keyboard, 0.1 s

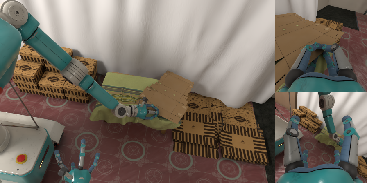R -153 817 357, -17 15 97, 93 35 11, 126, tips 0 -73 123, 72 0 123, 0 72 123, -72 0 123. L 179 1041 704, 93 32 20, 38 -74 -55, 0, tips 0 6 121, 6 0 123, 0 -5 125, -5 0 123. Camera 1263, 6 78 63, 100 -7 0

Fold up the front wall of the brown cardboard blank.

-
